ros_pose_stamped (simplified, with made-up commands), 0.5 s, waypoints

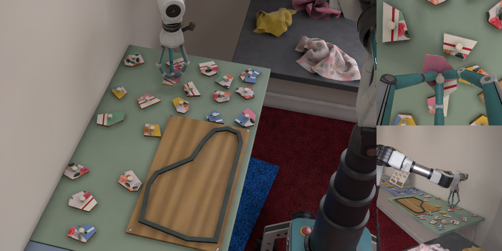R 622 -313 77, 0 -1 -100, -24 97 -1, 9, tips 0 -10 199, 11 6 199, -9 6 199. Base. Camera 378 1156 1420, 9 -67 -73, -99 -13 1
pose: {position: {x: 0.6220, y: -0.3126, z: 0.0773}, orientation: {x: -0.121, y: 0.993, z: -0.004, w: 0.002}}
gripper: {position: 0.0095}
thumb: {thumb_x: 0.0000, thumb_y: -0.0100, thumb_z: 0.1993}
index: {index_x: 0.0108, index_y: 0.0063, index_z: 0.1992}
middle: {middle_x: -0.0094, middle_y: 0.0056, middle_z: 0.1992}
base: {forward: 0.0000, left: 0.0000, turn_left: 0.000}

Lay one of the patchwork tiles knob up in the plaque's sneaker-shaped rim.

pose: {position: {x: 0.5157, y: -0.2002, z: 0.0819}, orientation: {x: -0.600, y: 0.800, z: 0.000, w: -0.001}}
gripper: {position: 0.0000}
thumb: {thumb_x: 0.0000, thumb_y: -0.0046, thumb_z: 0.1974}
index: {index_x: 0.0033, index_y: 0.0018, index_z: 0.1969}
middle: {middle_x: -0.0023, middle_y: 0.0010, middle_z: 0.1963}
base: {forward: -0.0001, left: 0.0000, turn_left: 0.000}
